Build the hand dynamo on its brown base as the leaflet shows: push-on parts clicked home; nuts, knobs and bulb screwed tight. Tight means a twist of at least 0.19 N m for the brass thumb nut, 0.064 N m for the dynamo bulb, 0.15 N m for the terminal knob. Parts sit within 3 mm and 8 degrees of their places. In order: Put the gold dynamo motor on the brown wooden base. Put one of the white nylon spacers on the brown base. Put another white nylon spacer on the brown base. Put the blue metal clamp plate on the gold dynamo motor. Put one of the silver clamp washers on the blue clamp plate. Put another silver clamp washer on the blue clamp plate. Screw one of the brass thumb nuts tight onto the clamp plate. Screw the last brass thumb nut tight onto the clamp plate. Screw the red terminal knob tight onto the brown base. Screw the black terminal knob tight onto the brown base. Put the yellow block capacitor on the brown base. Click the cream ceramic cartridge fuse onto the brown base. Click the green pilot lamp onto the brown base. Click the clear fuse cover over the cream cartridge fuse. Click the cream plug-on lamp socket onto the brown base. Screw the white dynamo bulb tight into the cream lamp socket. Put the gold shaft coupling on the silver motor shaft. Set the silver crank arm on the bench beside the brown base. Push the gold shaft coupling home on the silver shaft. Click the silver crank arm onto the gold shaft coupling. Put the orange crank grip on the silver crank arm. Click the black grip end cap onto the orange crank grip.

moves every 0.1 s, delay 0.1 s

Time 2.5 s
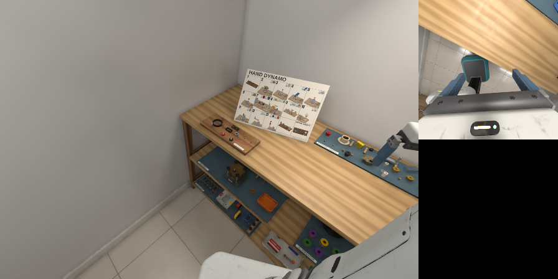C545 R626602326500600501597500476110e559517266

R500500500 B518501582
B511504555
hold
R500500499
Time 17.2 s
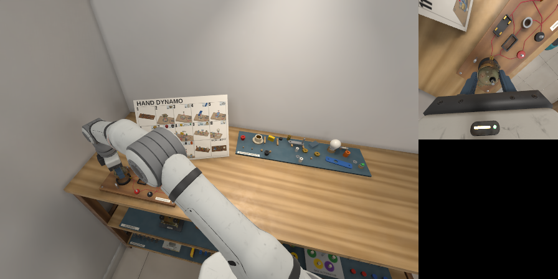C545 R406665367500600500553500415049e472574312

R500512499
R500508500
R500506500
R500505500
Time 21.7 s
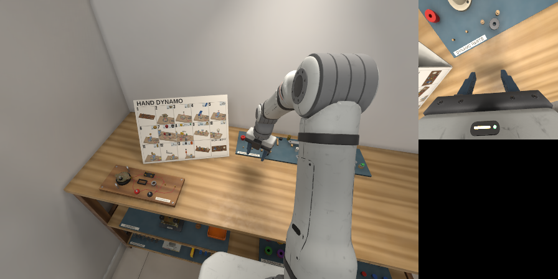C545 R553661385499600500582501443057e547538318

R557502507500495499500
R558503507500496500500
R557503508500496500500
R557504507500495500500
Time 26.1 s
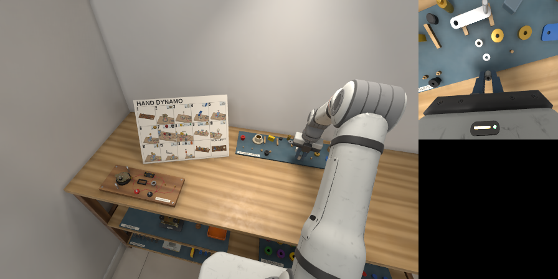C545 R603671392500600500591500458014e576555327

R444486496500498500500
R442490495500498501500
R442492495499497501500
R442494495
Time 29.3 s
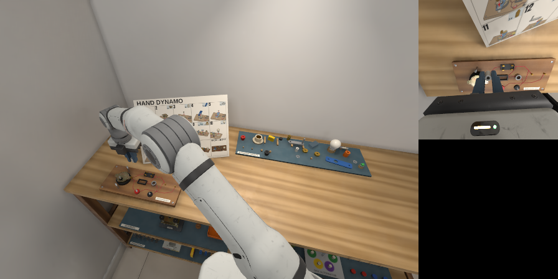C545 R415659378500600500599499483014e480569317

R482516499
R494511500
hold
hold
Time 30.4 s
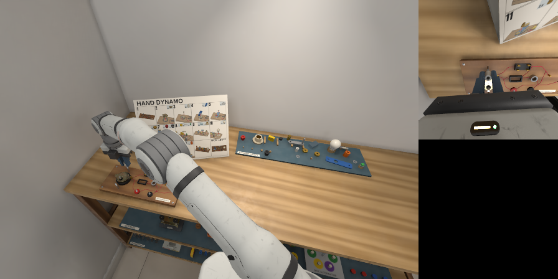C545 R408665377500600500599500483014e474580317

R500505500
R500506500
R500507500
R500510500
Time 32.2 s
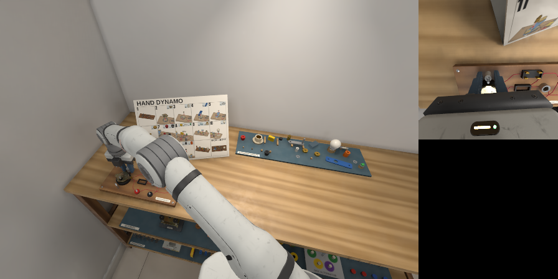C545 R408676377500600501599500483029e472585318

hold
R500494500
R500485500
R501473500
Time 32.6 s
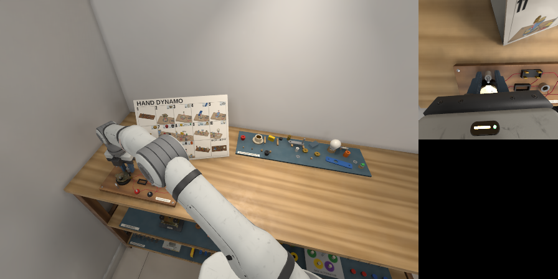C545 R408674377500600501599500483029e473585318

R503464500500499500500
R514462502499498500500
R531465505499497500500
R548474508500495500500
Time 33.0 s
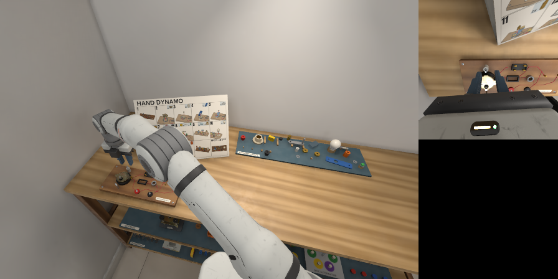C545 R412661378500600500599500485029e475577317

R556484509500494500500
R558492509500494500500
R558496509500494499500
R559498510500494499500
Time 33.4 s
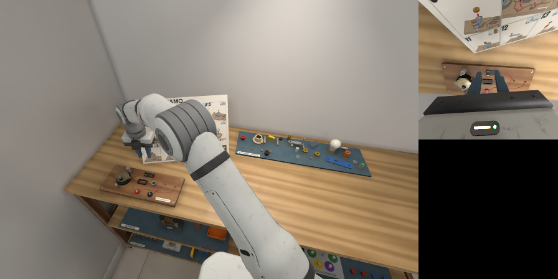C545 R434655381499600500600501493029e488560317

R559499509500494499500
R559500510500494500500
R559500509500494500500
R559501509500494500500
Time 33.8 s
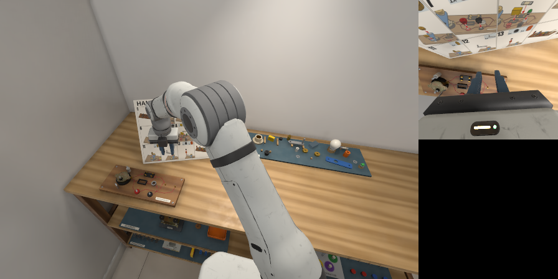C545 R458655385499600501600501502029e500551318

R558501509500494499500
R558502510500494499500
R559501510500494499500
R559502509499494500500
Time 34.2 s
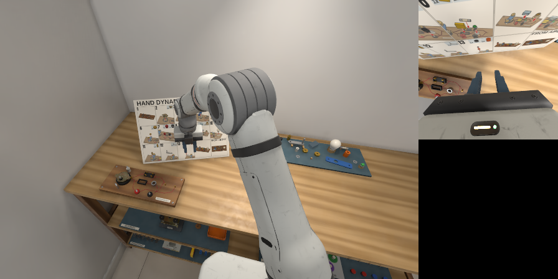C545 R481655389499600501599500510029e512545319

R559502509500494500500
R559502510500494499500
R559502510500494499500
R558502509500494499500
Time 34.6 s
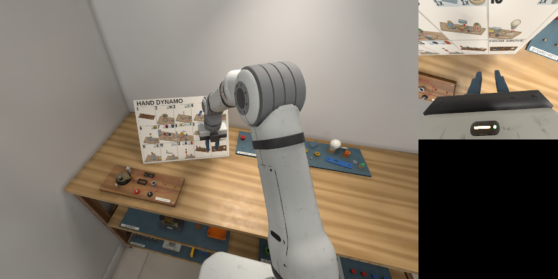C545 R505656393500600500598500519029e524543321

R558503509500494500500
R558502509500494500500
R559503510500494500500
R559503510500494499500
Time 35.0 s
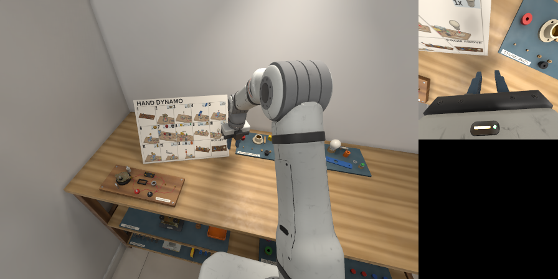C545 R529657396499600500596501527029e535543323

R559503509500494499500
R558503509500494499500
R558503509500494500500
R559504510500494500500
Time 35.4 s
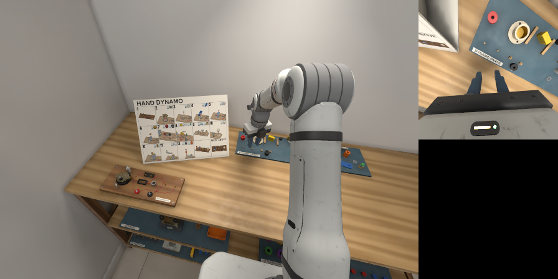C545 R553659400500600500594500535029e547545326

R559504509500494500500
R558504509501494499500
R558504509501494499500
R558505509500494499500
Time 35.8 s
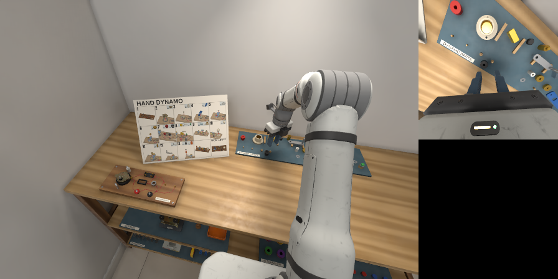C545 R577660404500600500590500543029e559550328

R559507510500494500500
R556510509500494500500
R553513508500494500500
R541515506500495499500
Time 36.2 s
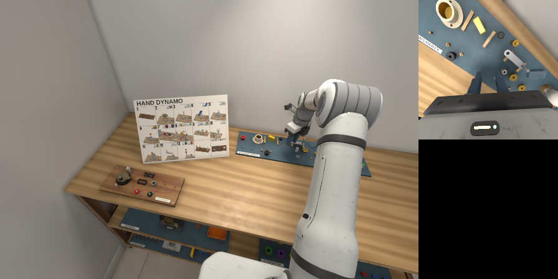C545 R600664408499600500586501551029e571558332

R526516504
R512513502
hold
hold
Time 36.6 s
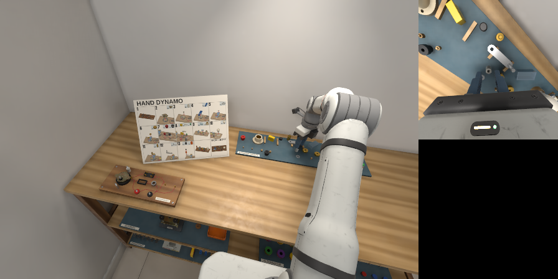C545 R610669409500600500584500554029e578566334

R500499500
hold
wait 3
R500504500
R500510500
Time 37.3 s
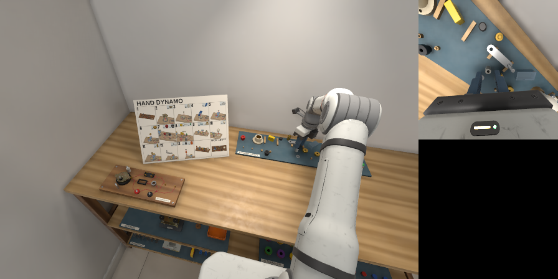C545 R610669409500600500584500554029e578567335

R500515500
R500516500
R500514500
R500511500
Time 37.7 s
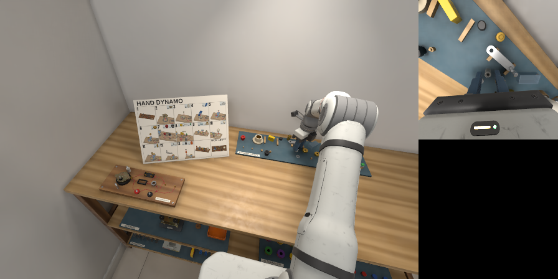C545 R610675410500600500584500554029e578569336

R500506500
hold
hold
hold
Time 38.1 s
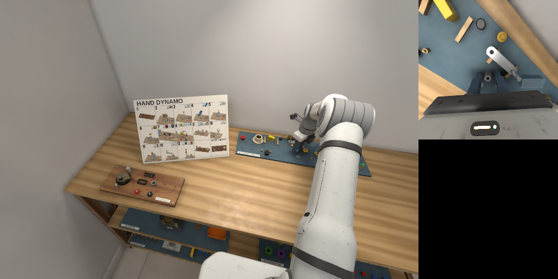C545 R610678410500600500584500554029e579571337

R500500499500499500496
hold
hold
R500499500
R500499500500500500496
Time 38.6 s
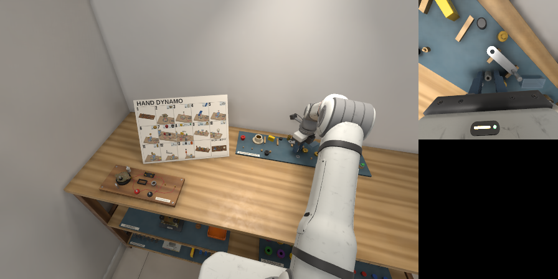C545 R610678409500600500584500555025e579571337

hold
R500500500500500500496
hold
R500500500500500500496
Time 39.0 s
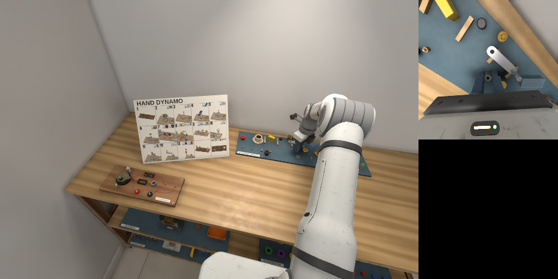C545 R610678409500600500584500555017e579571337

hold
R500500500500500500496
hold
R498495499
R496487499500501500500
R487480497500502500500
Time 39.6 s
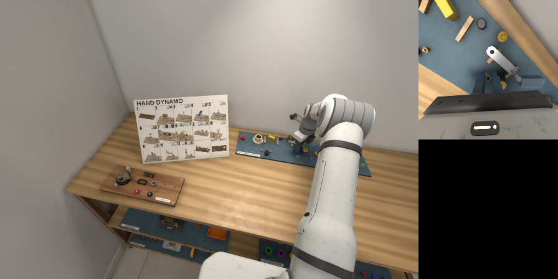C545 R610677409500600500584500555014e578571337

R472477493500503500500
R457479488500504500500
R448483486500505500500
R444489485500505501500
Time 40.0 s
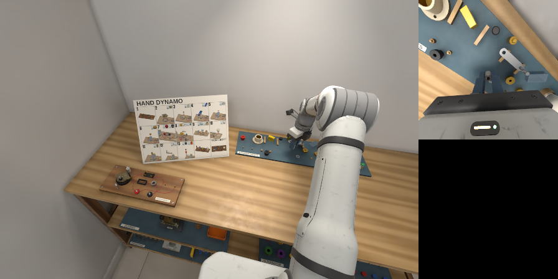C545 R600669407501600500586499551014e572561333

R443492485500505501500
R443493485500505501500
R443493485500505500500
R443494485499506500500
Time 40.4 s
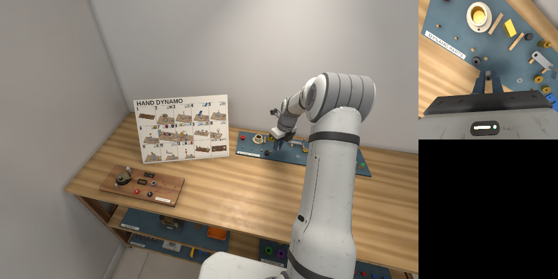C545 R577665401500600501589500545014e560551329

R443495485499506500500
R443496484500506501500
R443495485500505501500
R443495485500505501500
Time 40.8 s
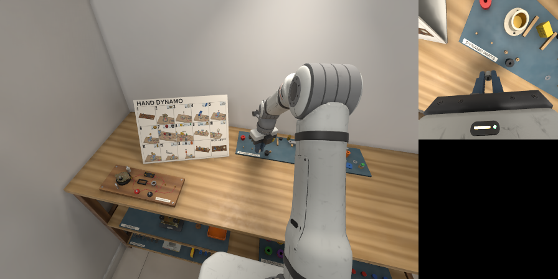C545 R554664395500600500593500537014e548545325

R443496485500505500500
R443496485500506500500
R443496485500506500500
R443496485500505501500
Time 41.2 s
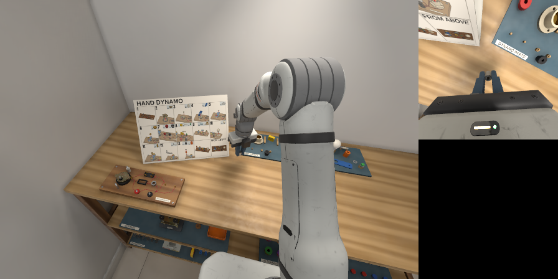C545 R531662389501600500595499530014e537541321

R443496485500505501500
R443496484499505501500
R443497484499506500500
R443497485500506500500
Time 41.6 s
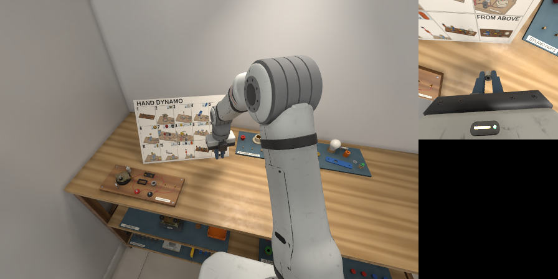C545 R507660383500600500597500523014e526539317

R443497485500505500500
R443497485500505501500
R443497485500505501500
R443497485500506501500
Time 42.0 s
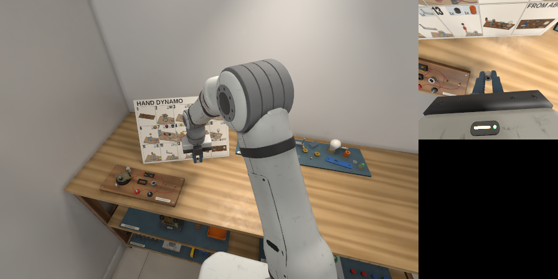C545 R484659377500600500599500515014e514540314

R443497485500506501500
R443497485500505500500
R443497485500505500500
R443498485500505501500
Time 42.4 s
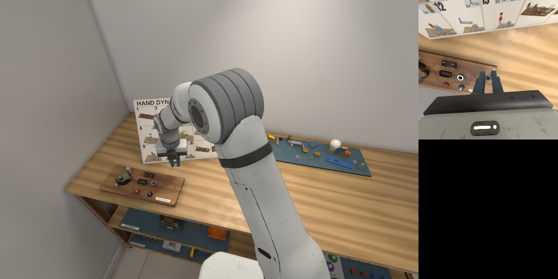C545 R461658371500600500600500507014e503543311

R443499485500506501500
R443499485500506500500
R443499485500506500500
R443500485500505501500
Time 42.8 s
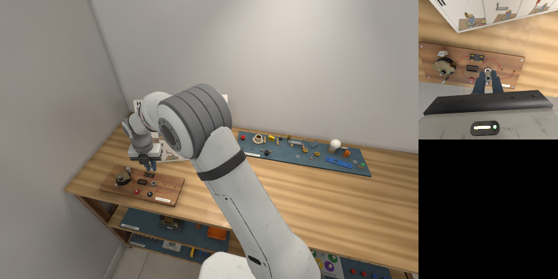C545 R438657365500600500600500499014e491549308

R443501485500505501500
R445505485500505501500
R449510486500505500500
R460514489500504500500
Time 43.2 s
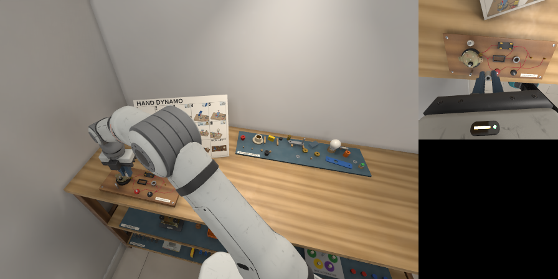C545 R415658359500600500600500491014e479558306

R475517494
R489514497500501501500
hold
R500501500
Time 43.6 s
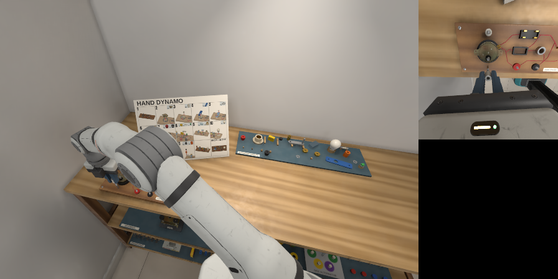C545 R403664355500600500599500488014e472568306

hold
hold
hold
R500499500
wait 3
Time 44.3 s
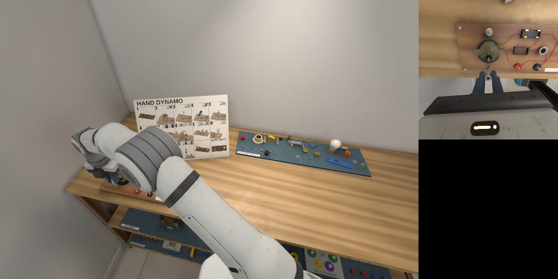C545 R403664356500600500599500487014e472568306

R500502500
R500505499
R500506499
R500506499
R500506500
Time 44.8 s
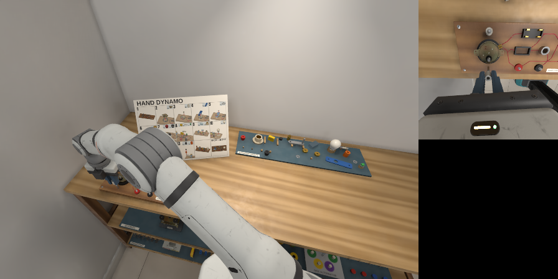C545 R403666355500600500599500487014e471569306

R500508500
R500511500
R500512500
R500512500
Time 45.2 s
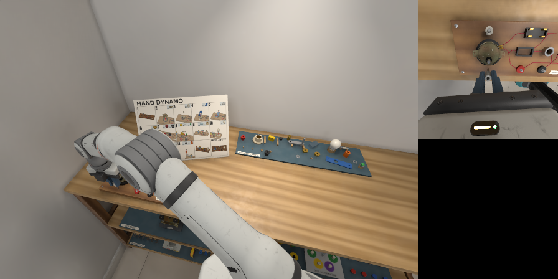C545 R403670355500600500599500487014e471570306

R500513500
R500512500
R500510500
hold
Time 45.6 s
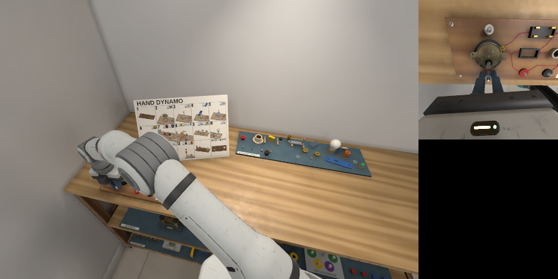C545 R403675355500600500599500487014e470573307

hold
R500500500
hold
hold
R500500500500500500532
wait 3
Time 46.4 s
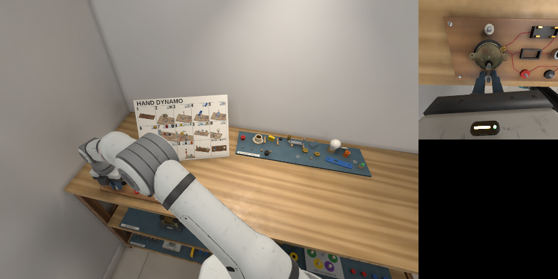C545 R403675355500600500599500487014e469574307

hold
hold
hold
hold
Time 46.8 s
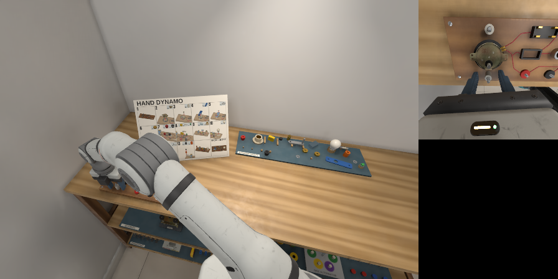C545 R403675355500600500599500487046e469574307

R500494500
R500485500
R501474500
R504464500
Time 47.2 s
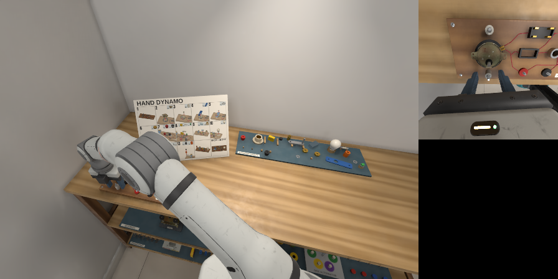C545 R403672355500600500599500487046e470572307

R516462502500498500500
R533466505500495500500
R548476507500493500500
R556485508500492500500
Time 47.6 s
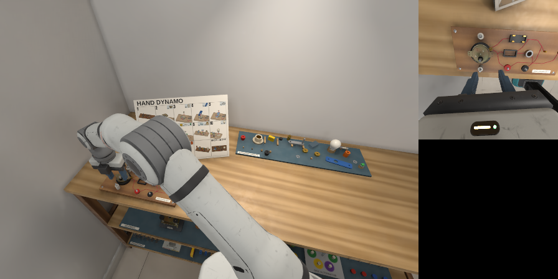C545 R412658357499600500600501492046e476561305

R558492508499492499500
R559496508499492499500
R559498508500492500500
R559499508500491500500
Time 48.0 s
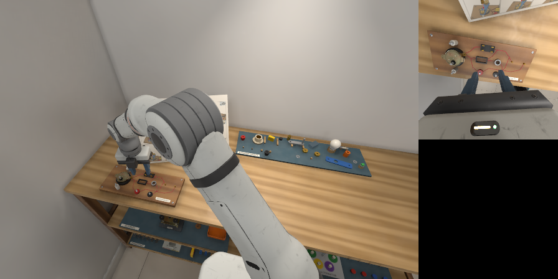C545 R435655360499600500600501503046e489548305

R559499509500491499500
R559500509500492499500
R559501509500492500500
R559501508500492500500
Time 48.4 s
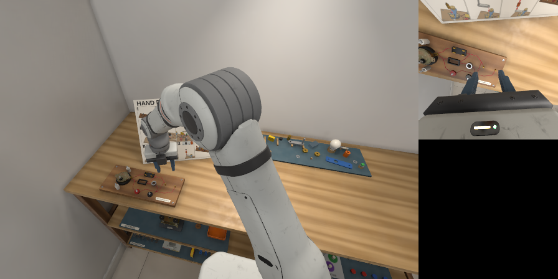C545 R459655363499600500599501515046e502540306

R559501508500492499500
R559501508500492499500
R559501508500492499500
R559501509500491499500
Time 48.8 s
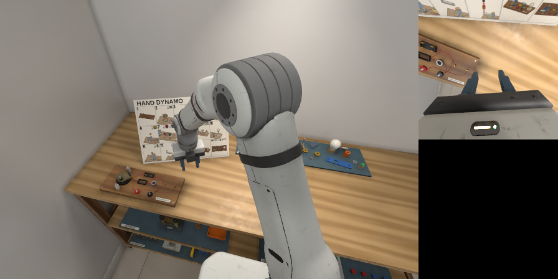C545 R483656366499600500596501526046e514535306

R559502509500491500500
R559502508500492500500
R559502508500492500500
R559501508500492499500
